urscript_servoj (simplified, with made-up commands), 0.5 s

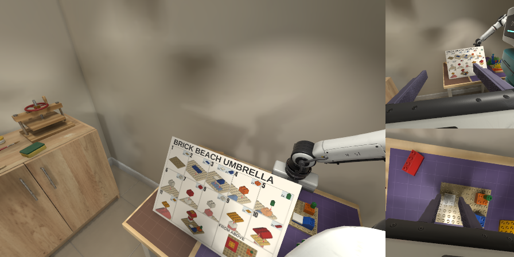R joints 43 103 -83 107 -109 48 87, 267 -594 43, 7 -20 -98, -94 -34 0, 48. L joints 4 42 34 111 123 -93 134, 377 272 378, 27 -95 -16, -96 -28 4, 128. Torso joints 390. Base. Head -37 32. Camera 142 -54 621, 68 -51 -53, -60 -80 0
right: servoj([0.7445, 1.7891, -1.4468, 1.8713, -1.8957, 0.8359, 1.5162])
right: rq_move(159)
left: servoj([0.0636, 0.7260, 0.5966, 1.9415, 2.1535, -1.6226, 2.3404])
left: rq_move(0)
set_torso([0.390])
set_base([0.000, 0.000, 0.0000])
set_head([-0.6448, 0.5602])

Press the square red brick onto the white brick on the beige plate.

right: servoj([0.7889, 1.7624, -1.2762, 1.8174, -1.7987, 0.9326, 1.0318])
set_base([0.000, 0.000, 0.0005])
